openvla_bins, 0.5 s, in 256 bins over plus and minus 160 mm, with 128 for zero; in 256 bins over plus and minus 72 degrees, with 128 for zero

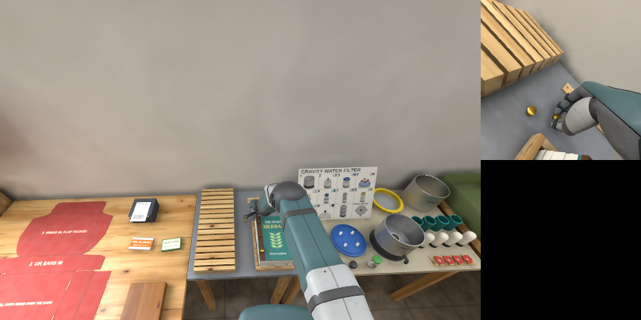R 75 297 1147, 1 76 65, -16 -64 75, 7, tips 15 36 125, 21 59 126, 4 58 125. Base. Camera 1028, 0 -72 -70

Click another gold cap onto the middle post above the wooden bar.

128 81 79 128 128 128 0 128 128 128 128 127 128 128 128 128 128 128 128
